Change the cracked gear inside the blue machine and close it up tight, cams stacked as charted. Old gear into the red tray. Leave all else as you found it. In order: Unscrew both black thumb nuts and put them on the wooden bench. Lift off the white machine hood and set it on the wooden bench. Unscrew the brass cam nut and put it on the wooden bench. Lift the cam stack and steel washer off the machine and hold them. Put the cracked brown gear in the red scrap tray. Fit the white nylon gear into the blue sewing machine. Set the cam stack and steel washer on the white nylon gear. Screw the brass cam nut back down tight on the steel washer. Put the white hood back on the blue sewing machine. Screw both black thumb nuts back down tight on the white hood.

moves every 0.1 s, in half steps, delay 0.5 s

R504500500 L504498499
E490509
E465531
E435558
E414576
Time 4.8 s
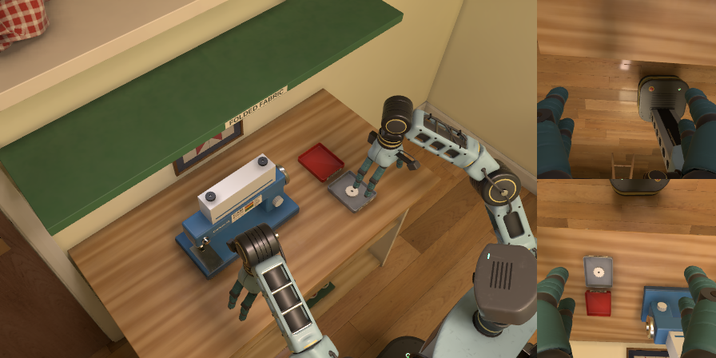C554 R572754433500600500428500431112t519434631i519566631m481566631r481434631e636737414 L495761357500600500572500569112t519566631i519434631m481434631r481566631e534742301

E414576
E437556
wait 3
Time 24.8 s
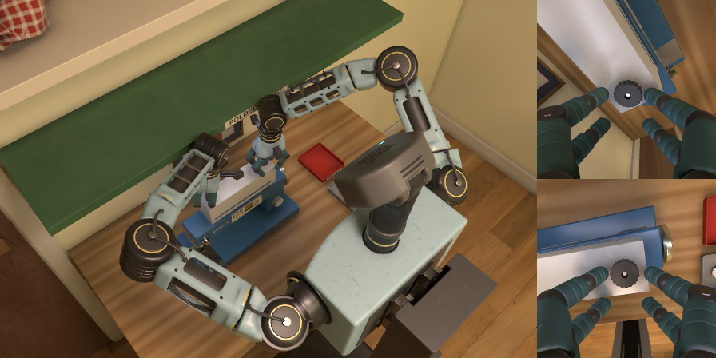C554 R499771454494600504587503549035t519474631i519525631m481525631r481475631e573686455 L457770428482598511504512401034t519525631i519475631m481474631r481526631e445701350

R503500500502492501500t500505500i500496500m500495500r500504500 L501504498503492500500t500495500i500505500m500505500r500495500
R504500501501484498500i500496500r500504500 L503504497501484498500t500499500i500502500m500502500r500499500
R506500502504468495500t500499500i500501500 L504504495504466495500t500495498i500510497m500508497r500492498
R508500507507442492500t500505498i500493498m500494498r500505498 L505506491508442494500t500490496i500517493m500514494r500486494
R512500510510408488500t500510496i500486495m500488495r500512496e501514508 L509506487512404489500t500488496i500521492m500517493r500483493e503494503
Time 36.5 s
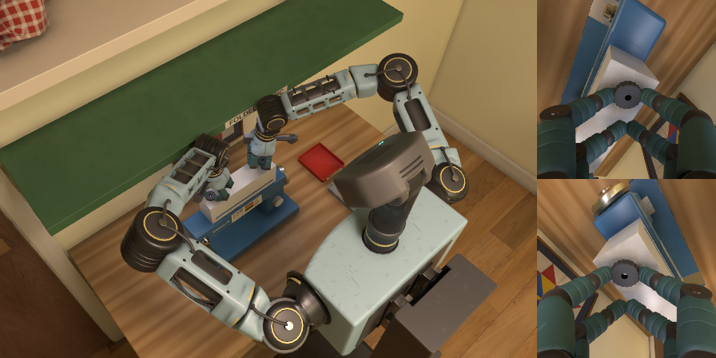C554 R493770457481598509520513403022t519480631i519518631m481506627r481493627e577698462 L463770432492598519405487527021t518520631i519482630m481494627r481507627e449692352

R505500497504460495500i501480492 L497500495504460495500
L500500497501486498500
hold
hold
hold
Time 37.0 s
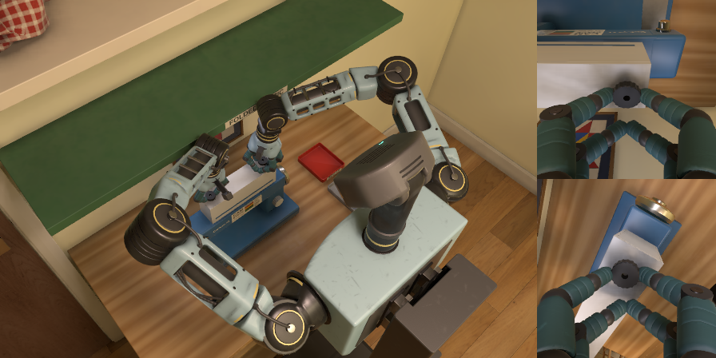C554 R496771454487599503594513470022t519480631i519518631m481506627r481493627e577702463 L459770431484597517428500431021t518519630i519481631m481494627r481507627e452687352

R500496500502502501500t500510497i501485495m500495498r500505498 L501500498500502500500t500490497i500515495m500504498r500496498
R500494500500504503500t500503499i500495498m500498499r500502499 L501500498500504500500t500497499i500505498m500501499r500499499
R498494499500506503500t500499500i500501500m500501500r500499500 L503500500500508500500t500501500i500499500m500499500r500501500
R498494499500512503500t500497500i500503500m500503500r500497500 L503500500499514502500t500503500i500497500m500497500r500503500
R497496500497530503500t500495500i500504500m500505500r500495500 L504500501497530503500t500505500i500495500m500495501r500505501
R493496502495554506500t500493500i500506500m500513503r500488503 L507498504495554506500t500507501i500494500m500487503r500512503
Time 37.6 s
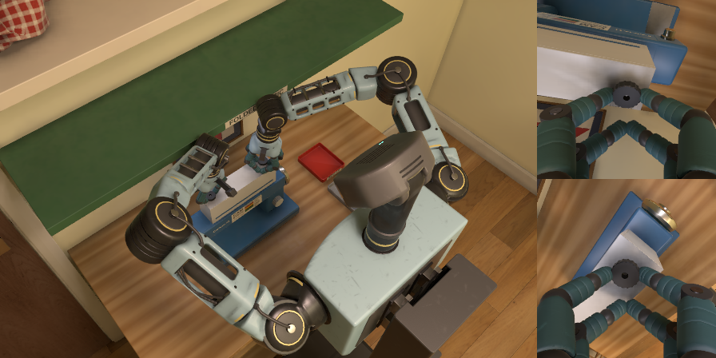C554 R496771453489599503597512481022t519480631i519518631m481506627r481493627e577702463 L458770431483597517435502424021t518519630i519481631m481494627r481507627e453686353

R490496505491590511500t500497500m500514503r500487503e497492497 L513498506491590511500t500504500i500496499m500486503r500513503
R487496510487622515500i500502500m500513503r500488503e498488496 L519496506488622514500t500501500i500499500m500488503r500512503
R487496512486642517500r500492502e497484495 L521498503486642517500m500492502r500508502
R489496517484652518500m500505501e495486493 L524496500486652517500
R493496518484656518500r500497501e495486493 L524498494486654520500
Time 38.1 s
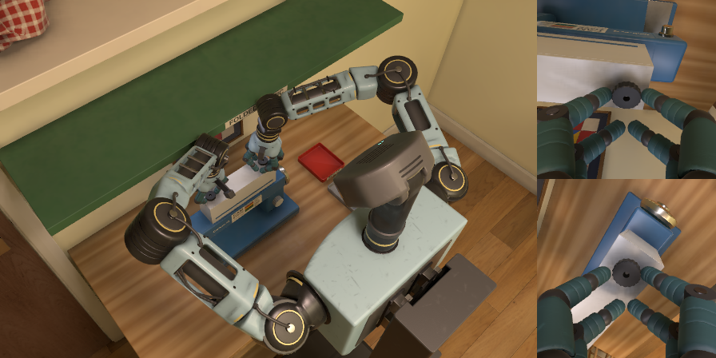C554 R496770454487599504595513470030t519476631i519522631m481510627r481490627e577702463 L459770431484597517427500431030t518523631i519477631m481490627r481510627e453687353

R499498520484656518500e495486493 L522500490486656520500m500498500r500502500
R504500520483656520500e495484493 L520502486486656520500
R509500521483656520500e494482492 L517502483484656518500r500501500
R513500519483656520500 L513502479484656518500
R517500517484656518500 L510504477484656518500
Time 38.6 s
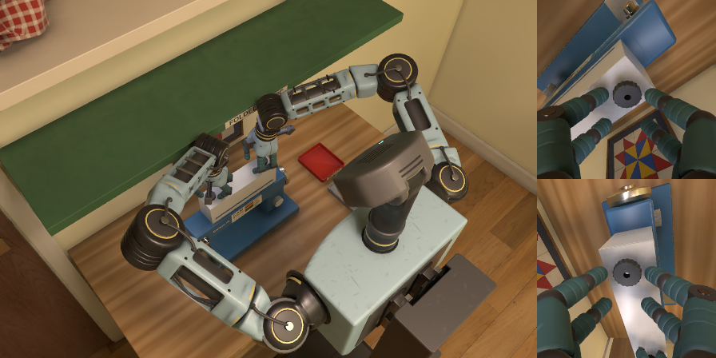C554 R493770457482598509536515408036t519474631i519526631m481524631r481476631e577699462 L463770433491598519401489513035t518525631i519475631m481476631r481524631e450691352

R521498513484656518500e491486492 L504504474484656518500
R523498507484656518500e492484491 L500506476483656520500
R523496501484656518500e492484491 L494506476483656520500
R524498497484658518500e492486491 L490502478483658520500
R523498491483658520500e494488492 L486500483484658518500
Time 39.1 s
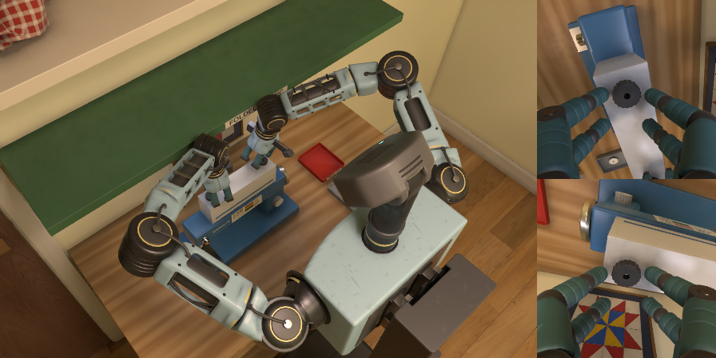C554 R494770461483597517433501426036t519474631i519526631m481525631r481475631e576696461 L466770430497599515468485594035t518525631i519475631m481474631r481525631e447695350

R523500488484656518500e494488492 L483498486483656517500
R519502484484656518500e494488492 L479494490482656518500
R514504480484656518500e492490494 L478492495483656520500
R511504478483656520500e492490494 L479492500483656520500
R505504475483656520500e494490492 L479494506484656518500
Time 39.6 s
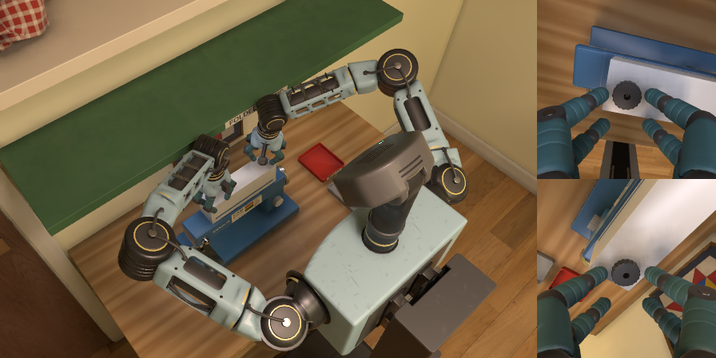C554 R498770462492598520404487527036t519474631i519526631m481525631r481475631e575693459 L465771425495600506570499571035t518525631i519475631m481474631r481525631e446699350

R502504476482656518500e492490491 L481494510484656518500
R497504476483656517500e491488489 L485496514483656517500
R490502478483656517500e491486489 L489498517483656520500
R487502481486648517500e489486488 L493500518484648518500
R490500487490608512500e492490491 L497500513488608514500
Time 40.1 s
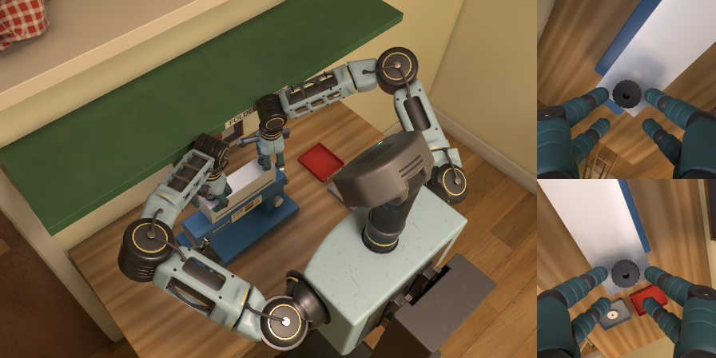C554 R501770459498599513482486597036t519474631i519526631m481525631r481475631e575690458 L461770424487599504594514469035t518525631i519475631m481474631r481525631e445700350

R497500492494562508500 L499500507494560508500
hold
hold
Lt501501501
hold
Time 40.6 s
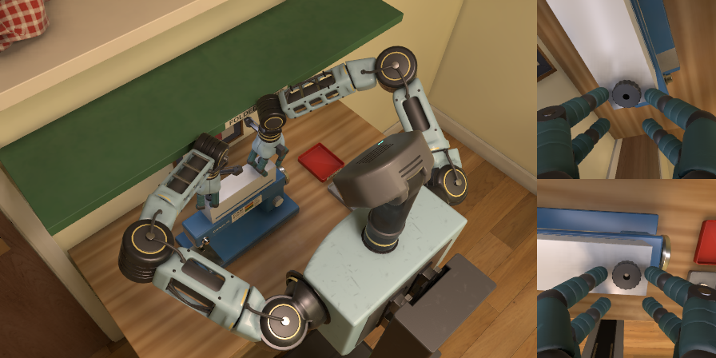C554 R500771455495600505578501562036t519474631i519526631m481525631r481475631e573687456 L457770427482598510516513402034t518525631i519475631m481474631r481525631e445701350

R501498498500498500500t500505500i500495500m500496500r500505500 Lt500496500i500505500m500505500r500496500
R501498498501496498500 Lt500495500
R501498498501494498500t500505500i500495500m500496500r500505500 L504502498501496498500t500495500i500506500r500496500
R503500500501490498500t500505500i500495500m500496500r500505500 L504500498501492498500t500495500i500505500m500504500r500496500
R504500501503478497500i500499500m500496500 L503500497503478497500t500496500i500501500m500504500r500496500
R506500502504460495500t500502499i500496499m500497499r500504499 L504502493505460497500t500498500i500504499m500502500r500498500
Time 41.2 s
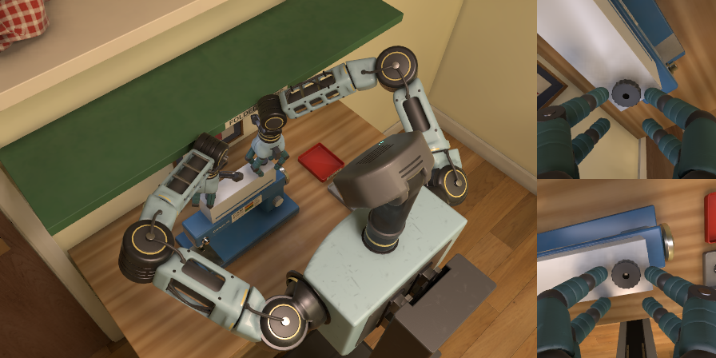C554 R499771454494600504588504547036t519474631i519526631m481525631r481475631e573686455 L457770428482598511499511401034t519525631i519475631m481474631r481525631e445701350

R510498506508428491500t500507497i500488496m500491497r500510496 L505502488509428492500t500494498i500512496m500508497r500492497
R514498512510394488500t500511495i500480492m500485494r500516493e502514510 L509504484512394489500t500489495i500520492m500515494r500485494e503494503
R513498516513366485500t500512496i500479492m500485494r500515493e502514510 L513504482516366485500t500488495i500522491m500516493r500484493e503494503
R510496519514352483500t500513496i500479492m500489495r500511495e502514510 L516504482517350483500t500487495i500522491m500512495r500488495e505494504
R506496521517346483500m500494498r500506498e502516510 L520502486516344482500m500506498r500494498e502496504
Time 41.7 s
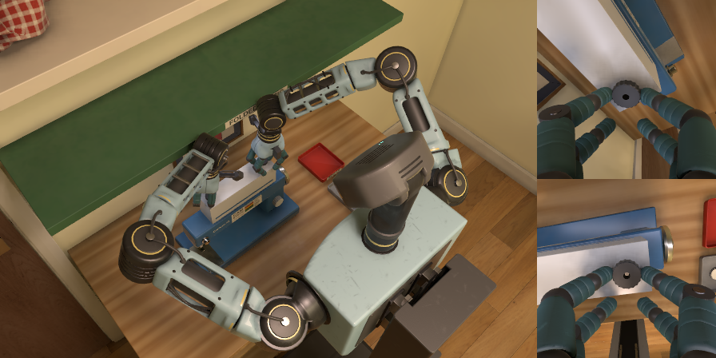C554 R499771454495600505584502555025t519480632i519521631m481519631r481482631e573686455 L457770428482598511506512401025t518520631i519479632m481481631r481519631e445701350

R502496523517344483500e502516510 L522502490516344482500t501487496e503498503
R496494523517342483500t499512496e502514507 L524502494516344482500e502498504
R490494521517342480500e502514507 L524502500516344482500e503498503
R487494518518344482500e499514507 L525500505517342480500e503498503
R483496514518344482500e501514508 L523500510517342480500e503496503
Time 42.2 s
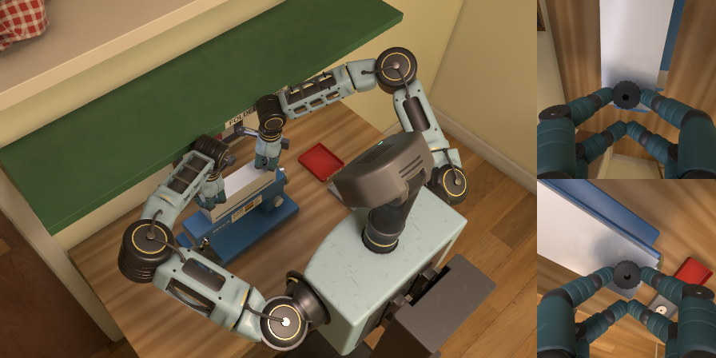C554 R501771457498600510519491598022t519482630i519520631m481507626r481495626e574689457 L459771425484599506576516437022t518519630i519480631m481494626r481506626e445700350

R479496509517344483500e502514507 L520500514517342480500e503494503
R478496505516344482500e502516507 L517498517517344480500
R477496499516344482500e502516507 L512498520517344480500
R478498495517344483500e503518508 L507496522517344480500
R479498487517342483500e503518508 L502496523517344480500
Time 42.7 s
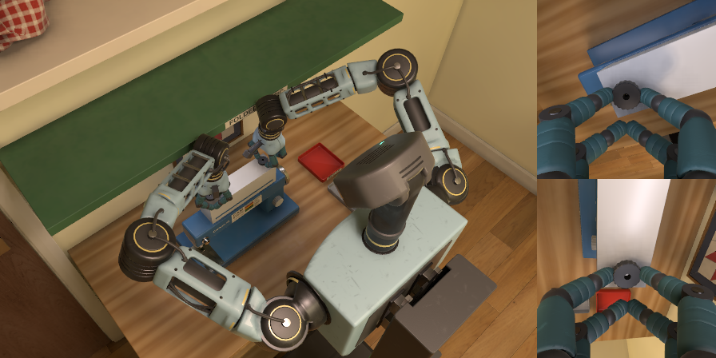C554 R500770461495598518421485559022t518482630i519520631m481507627r481495627e575691459 L464771424493600504591505541022t519519631i519481631m481494626r481506626e445700350

R482498484517342483500e503518508 L497496521517344480500
R486500480516344482500e499518507 L493496520517342480500
R490500478516344482500e502516507 L487496518516342482500
R497502476516344482500e502518507 L483496514517344483500i500519493
R502502476517342483500e502520507 L481496510517344483500
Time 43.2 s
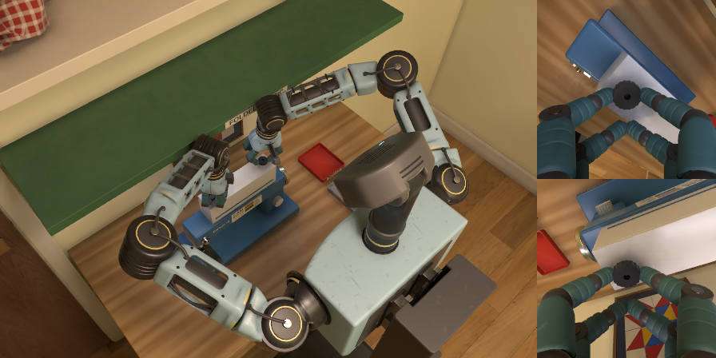C554 R495770462487597519411497455022t518481630i519519631m481507627r481495627e575694460 L467771428498599511505489599022t519519631i519481630m481494626r481506626e446698350

R507502477517342483500e502520507 L478496505517344483500
R511502478518342482500e500518506 L477496499517342483500
R516504482518344482500i499482493r500505498e499514504 L477496493517342483500
R519504484517344483500e499514504 L481498489517344483500
R518502489515370486500 L485498487515370486500
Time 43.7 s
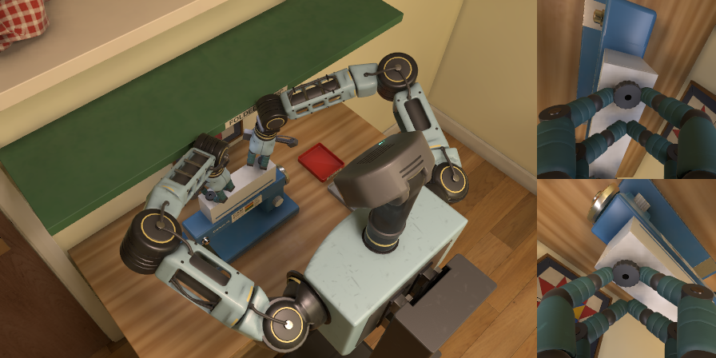C554 R493770458482598511500511401022t518481631i519518631m481507627r481495627e576698462 L464770432494598518413486547022t519520631i519482630m481494626r481506626e448694351

R511500493508416491500 L492498491509416489500
R505500497504458495500
L500498497
Rt500512496i499482494m500496498r500504498
hold
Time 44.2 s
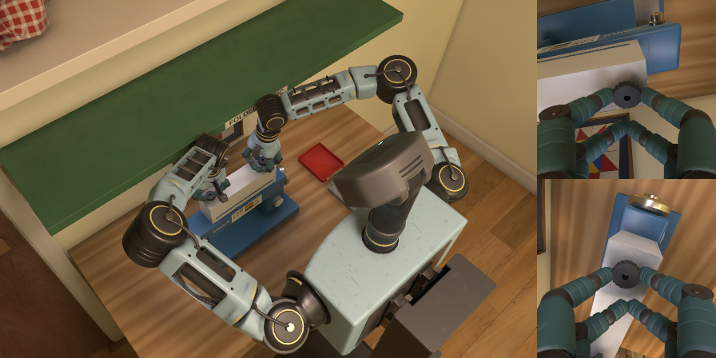C554 R495771454487599504589514457022t518481631i519518631m481507627r481495627e577701463 L459770432485597518418498443021t519519631i519481631m481494626r481506626e451689352

Ri499482493
Rt500509497i499486495m500497498r500503498 Lt500490497i500515495m500504499r500496499
R500498497500502503500t500503499i500495498m500499499r500501499 L501500498500502500500t500496499i500505499m500501500r500499500
R500496497500504503500t500499500i500501500m500501500r500499500 L503500500500504500500t500501500i500499500m500499500r500501500
R500496497500506503500t500497500i500503500m500503500r500497500 L503500500499508502500t500503500i500497500m500497500r500503500
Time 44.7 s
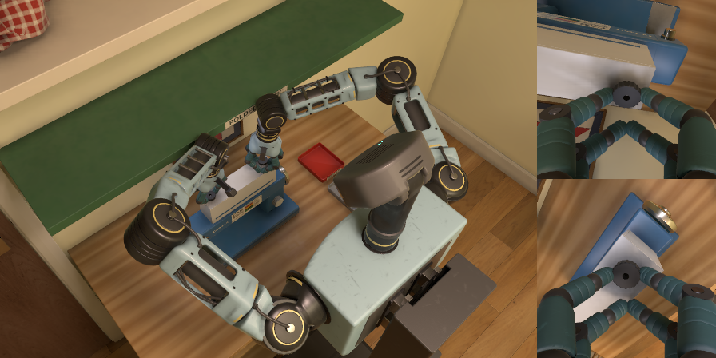C554 R496771454489599503598511482022t518481631i519519631m481507627r481495627e577702463 L458770431484597517435502424021t519519631i519481631m481494626r481506626e452687352

R498498499499512502500t500495500i500504500m500505501r500495501 L503500500499512502500t500505500i500495500m500495500r500505500
R497498500497530503500t500493500i500507500m500512503r500486503 L504500501499530504500t500506500i500494500m500487502r500512502
R494498500495554506500t500496500m500513503r500485503 L507498504496552507500i500496500m500486503r500513503
R492496503491586511500t500499500i500502500m500511503r500487503e497492497 L512498505491586511500t500501500m500488503r500512503
R488494508488614514500i500499500m500507502r500492502e498488496 L517498504488614514500m500492502r500508502
R487494512487632515500m500504501e495484493 L521498503487632515500
R489496517486640517500e495486493 L521498500486640517500r500503501
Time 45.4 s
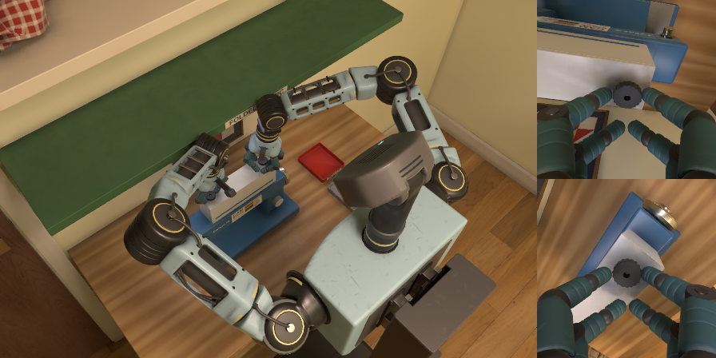C554 R496770454488599504597512478030t518477631i519523631m481511627r481491627e577702463 L459770431484597517432502427030t519523631i519477631m481490627r481510627e452687353

R491496516486644517500r500498500e495486493 L521500497486644517500
R497498519486644517500m500501500e495484493 L522500493486646517500
R502498520486646517500r500499500 L520502488486646517500
R507500519486646517500 L519500484486646517500
R508500518484646518500e497488495 L516502482486644517500
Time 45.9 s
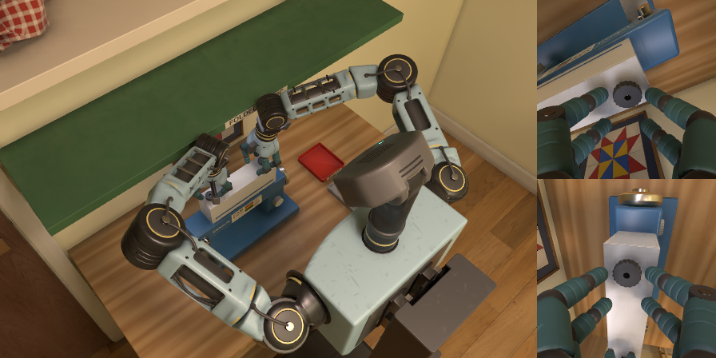C554 R493770455484598507560515421036t518474631i519526631m481524631r481476631e577700463 L462770433489597520401492486035t519526631i519474631m481476630r481524630e450690352

R513500516487644518500e494486492 L511502481486644517500
R517498514487644518500e494484492 L507504477487644518500
R521498510486644517500e494486492 L502504476487646518500
R522498505484646518500e494486492 L497504476486646517500
R523498501484646518500e494486492 L494504479484646518500
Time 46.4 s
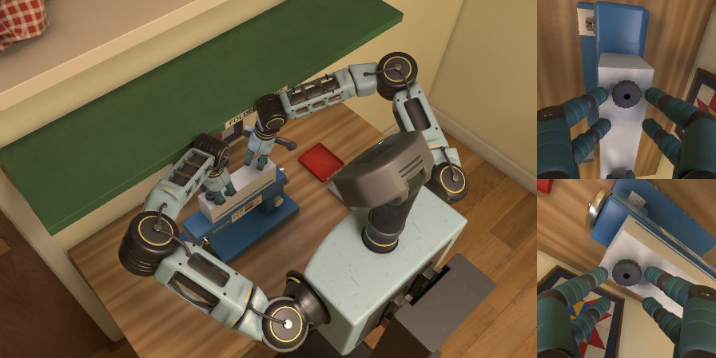C554 R493770460483597515463507408035t518474631i519526631m481525631r481475631e576697461 L465770431497599517439485577035t519526631i519474631m481475631r481525631e447695351

R523498498486646517500e494488492 L490502481484644518500
R522500493486644517500e492490494 L487502484484644518500
R520500488486644517500e492490494 L485498487486644517500
R519500484486644517500e494492495 L482496490486644517500
R516502482486644517500e494490492 L480494493486644517500
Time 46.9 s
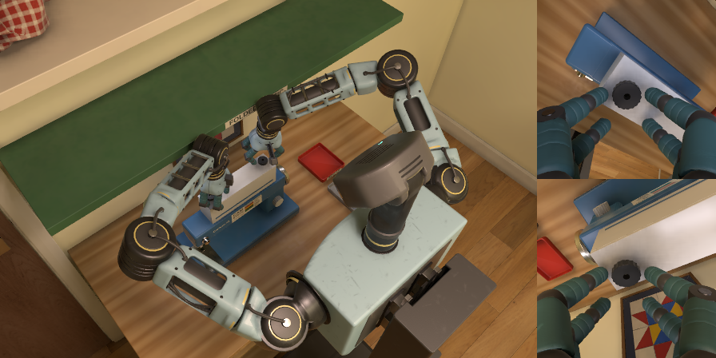C554 R496770462489597520402492483035t518474631i519526631m481525631r481475631e576694460 L466771427498600509535492593035t519526631i519474631m481475631r481525631e446698350

R511504481486646517500e494490492 L480494496484644518500
R507504480486646517500e494490492 L480494502484646518500
R504504477484646518500e494488492 L482494506484646518500
R501504477486644517500 L485494511484646518500
R495502478486644517500 L487496515484644518500
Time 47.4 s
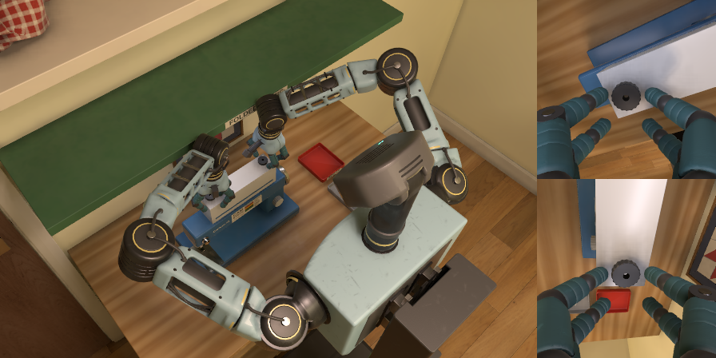C554 R500770461496598517436485575035t518474631i519526631m481525631r481475631e575691458 L463771424491600504598508519035t519526631i519474631m481475631r481525631e445700350

R491502479486644517500e492488491 L493498518484644518500e502504504
R489500482486638517500e492486488 L494500519486636517500e500502503
R492500488490600512500 L498500512490600512500
R495498493
R498498496497522503500
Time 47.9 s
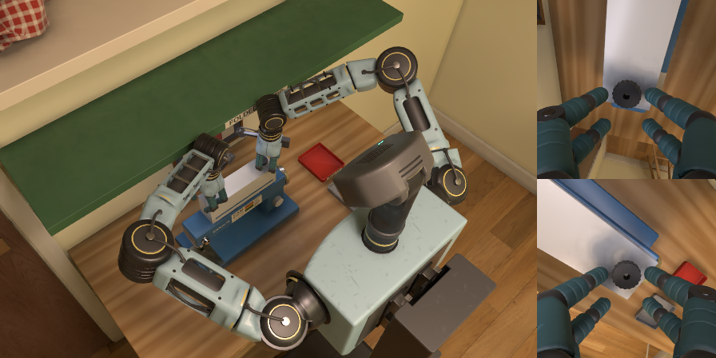C554 R501771457498600509532492594035t518474631i519526631m481525631r481475631e574688457 L459770425484598506566516426035t519526631i519474631m481475631r481525631e445701350

L500500500
L500500500500502500500
Lt499501501
L501500498
hold
